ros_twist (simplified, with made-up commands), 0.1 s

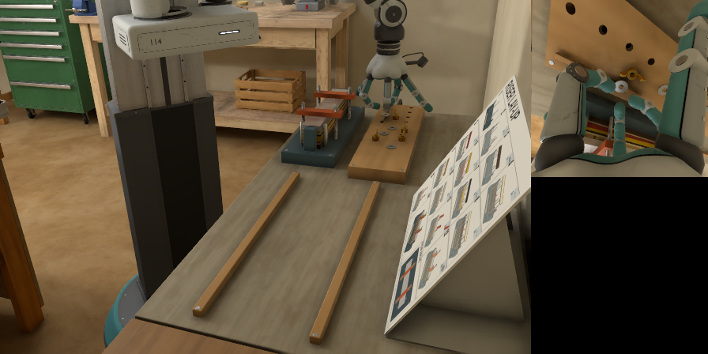R 296 519 28, 0 1 -100, 35 -94 0, 29, tips 0 -23 133, 110 -35 132, 13 18 132, -13 18 132, -113 -37 129. Camera 1382 -328 491, -82 37 -44, 43 90 -5

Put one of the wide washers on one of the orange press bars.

twist: {linear: {x: 0.008, y: 0.002, z: -0.031}, angular: {x: -0.02, y: -0.04, z: 0.00}}
gripper: {position: 0.033}
thumb: {thumb_x: 0.000, thumb_y: -0.010, thumb_z: -0.005}
index: {index_x: 0.000, index_y: 0.000, index_z: 0.000}
middle: {middle_x: 0.016, middle_y: 0.015, middle_z: 0.002}
ring: {ring_x: -0.010, ring_y: 0.009, ring_z: -0.001}
little: {little_x: 0.000, little_y: 0.000, little_z: 0.000}
